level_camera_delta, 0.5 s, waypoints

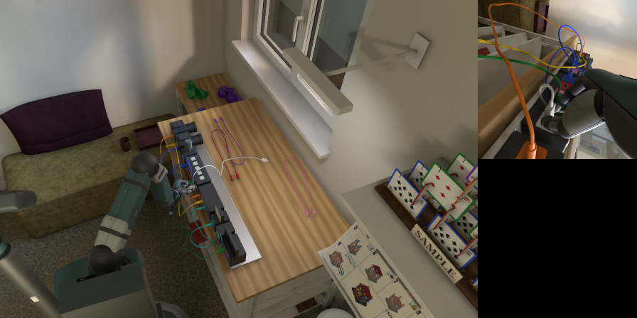R -177 1510 1137, 75 50 42, -49 1 87, 5, tips 20 34 124, 15 64 126, 6 45 63. Base. Camera 2351, 3 75 66, 100 -4 0

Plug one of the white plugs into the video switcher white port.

R500500500500500500495t496509498i502488497m500500500
